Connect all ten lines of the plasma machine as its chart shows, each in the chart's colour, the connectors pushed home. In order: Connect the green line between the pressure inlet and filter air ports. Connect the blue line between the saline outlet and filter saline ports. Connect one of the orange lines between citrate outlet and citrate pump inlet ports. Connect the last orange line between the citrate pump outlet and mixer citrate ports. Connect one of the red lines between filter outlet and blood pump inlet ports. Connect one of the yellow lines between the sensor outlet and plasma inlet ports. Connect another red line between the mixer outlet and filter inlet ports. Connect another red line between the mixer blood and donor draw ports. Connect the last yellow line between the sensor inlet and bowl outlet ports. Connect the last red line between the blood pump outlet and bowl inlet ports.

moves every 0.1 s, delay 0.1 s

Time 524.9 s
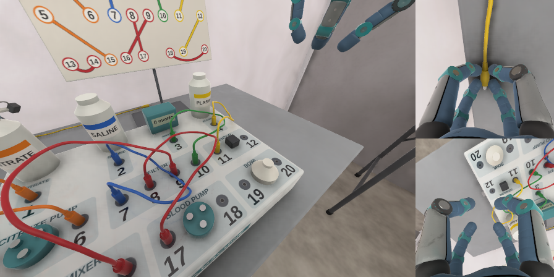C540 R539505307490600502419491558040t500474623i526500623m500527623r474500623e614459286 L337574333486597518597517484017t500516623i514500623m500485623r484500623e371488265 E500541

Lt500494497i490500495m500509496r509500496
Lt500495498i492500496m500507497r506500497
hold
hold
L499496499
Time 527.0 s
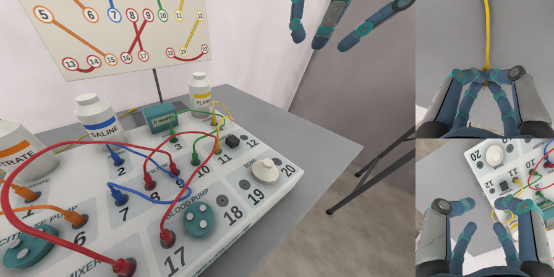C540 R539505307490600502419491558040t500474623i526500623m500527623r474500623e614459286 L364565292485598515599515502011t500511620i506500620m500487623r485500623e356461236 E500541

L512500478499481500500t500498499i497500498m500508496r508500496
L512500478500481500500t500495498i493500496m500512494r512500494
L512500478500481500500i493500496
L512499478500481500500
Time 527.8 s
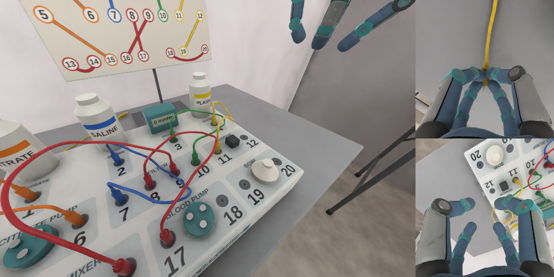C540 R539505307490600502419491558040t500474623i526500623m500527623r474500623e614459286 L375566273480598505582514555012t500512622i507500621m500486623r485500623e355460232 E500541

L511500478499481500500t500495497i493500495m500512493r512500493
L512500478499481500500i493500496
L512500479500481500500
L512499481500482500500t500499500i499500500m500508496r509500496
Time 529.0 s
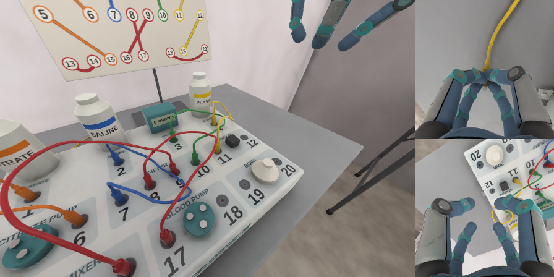C540 R539505307490600502419491558040t500474623i526500623m500527623r474500623e614459286 L391568252483598489518514597009t500509620i504500618m500487622r485500623e354465232 E500541

L508506463
L505508468
L503510479
L502509490
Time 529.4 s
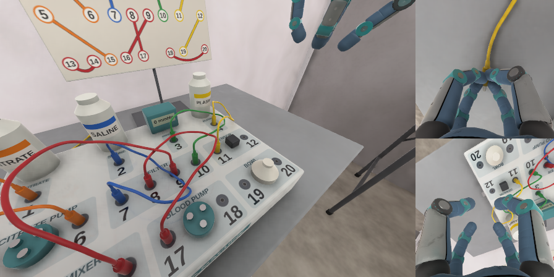C540 R539504307490600502419491558040t500474623i526500623m500527623r474500623e614459286 L394571238483598488516514598009t500509620i504500618m500487622r485500623e354468229 E500541

L501507496
L500504499
hold
hold
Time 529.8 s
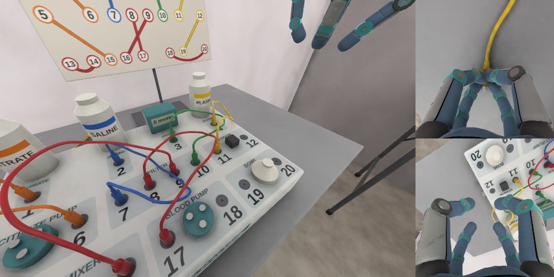C540 R539505307490599502419491558040t500474623i526500623m500527623r474500623e614459286 L395573237483598489516514598009t500509619i503500618m500487622r485500623e354470229 E500541

hold
Lt500499500i498500499
Lt500503501i503500501m500506496r507500495
Lt500510503i513500504m500497499r498500498
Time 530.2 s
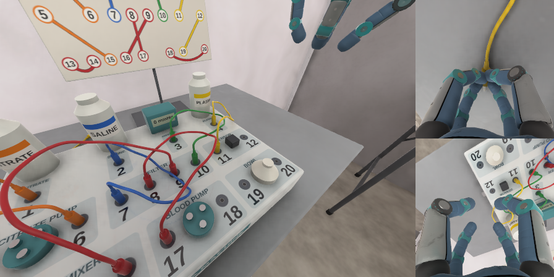C540 R539505307490599502419491558040t500474623i526500623m500527623r474500623e614459286 L395573237483598489516514598009t500509619i503500618m500487622r485500623e354470229 E500541

Lt500514504i519500505m500490501r492500500
Lt500512503i520500505m500489501r491500501
Li519500505m500492502
Li508500502
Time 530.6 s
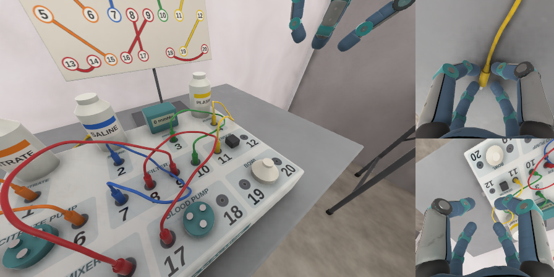C540 R539504307490600502419491558040t500474623i526500623m500527623r474500623e614459286 L395574237483598488516514598031t500522623i520500622m500478623r478500622e354471229 E500541

Li502500500m500499500
L500498500i498500500
L500495500
L500492500
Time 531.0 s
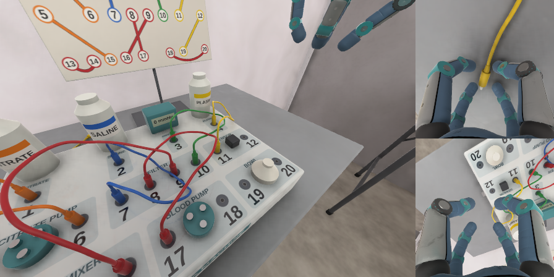C540 R539504307490600502419491558040t500474623i526500623m500527623r474500623e614459286 L395574237483598488516514598034t500523623i525500623m500477623r476500623e354471229 E500541

L500491501
L500491503500499500500
Re499500500 L500491504e501492506
Re500500499 L501491504499499500500e503489516
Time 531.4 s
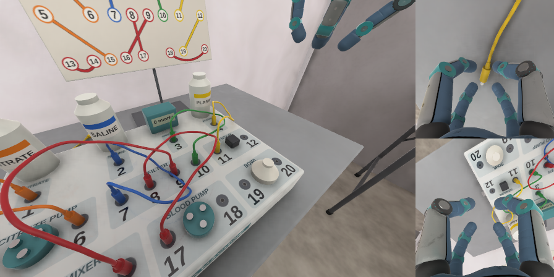C540 R539505307490600502419491558040t500474623i526500623m500527623r474500623e614459286 L395570238483598488515515598034t500523623i524500623m500476623r476500623e354468229 E500541

L500491504e506486521
L498486509499497501500t500505500i505500500m500495500r495500500e506482518
L498478520497494502500e504481511
L499473531495491502500e504484508
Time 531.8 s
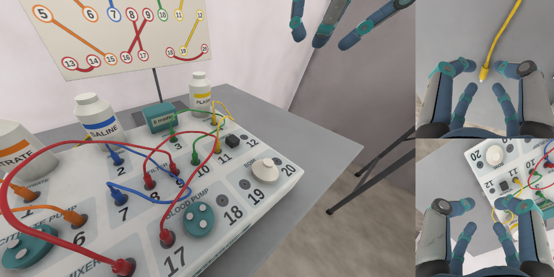C540 R539504307490600502419491558040t500474623i526500623m500527623r474500623e614458286 L394565241483597486512516598038t500526623i525500623m500475623r474500623e355461236 E500541

L499472538494489502500e504484511
L499471536494487502500
L500469527493485502500
L501468514492485502500
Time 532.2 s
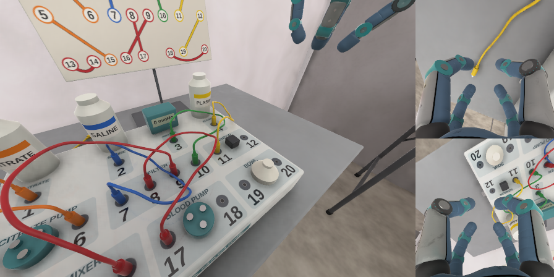C540 R539505307490600502419491558040t500474623i526500623m500527623r474500623e614458286 L394553256484595474494525597044t500528623i528500623m500472623r471500623e357455239 E500541

L501467503492484502500
L501466495492484503500
L501466492491484503500
L500466491491483502500
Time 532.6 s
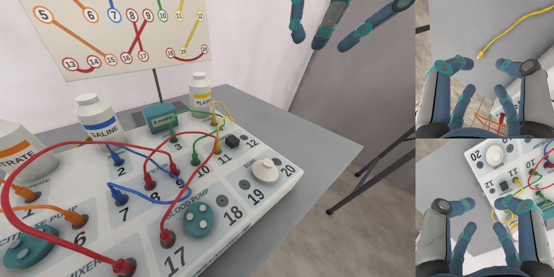C540 R539505307490600502419491558040t500474623i526500623m500527623r474500623e614458286 L395539257489591460470536588044t500528623i529500623m500472623r471500623e358450237 E500541

L500466491492483502500
L501466493492484503500
L501467495491484503500
L500471500491484502500
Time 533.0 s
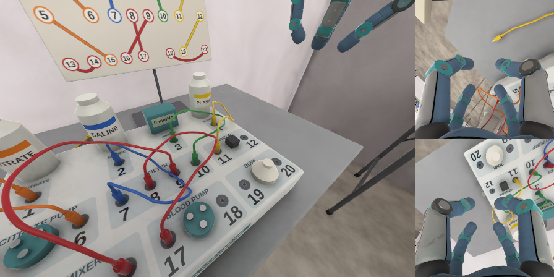C540 R539505307490600502419491558040t500474623i526500623m500527623r474500623e614458286 L395524253498585447448544573044t500528623i529500623m500472623r471500623e357446231 E500541

L500476507492484502500
L501483515492485503500
L502491523492485503500
L503497528492485502500
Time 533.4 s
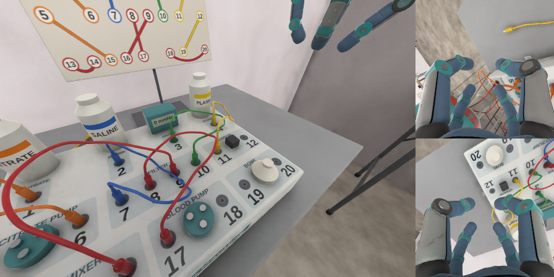C540 R539505307490600502419491558040t500474623i526500623m500527623r474500623e614458286 L396515258509578438431550552044t500528623i529500623m500472623r471500623e358445232 E500541

L502501529493485502500e507502530
L502504530493486503500
L503507531493487503500
L503509531494488502500
